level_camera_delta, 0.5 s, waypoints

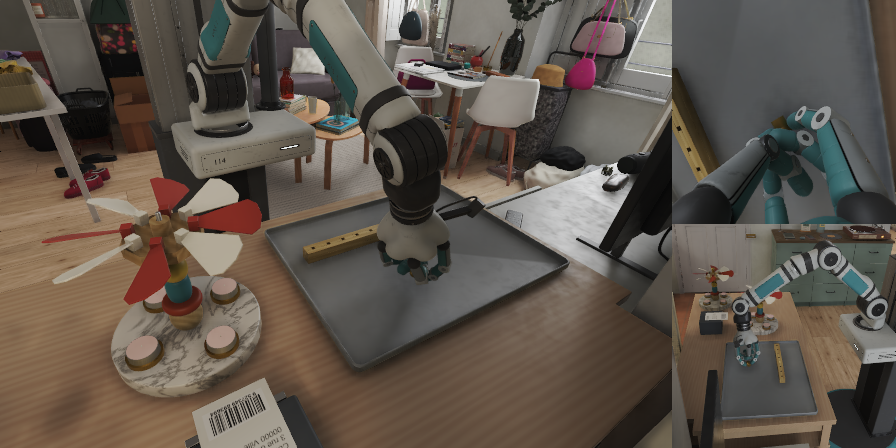R 145 401 459, 21 95 23, -65 30 -70, 25, tips 0 29 99, 17 -4 145, 5 -16 114, -5 -15 114, -14 -4 145. Base. Camera 431, 2 56 83, 100 -3 0

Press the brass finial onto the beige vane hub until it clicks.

R501498501468500529505t500499501i493500497m483499480r517499481l507500497
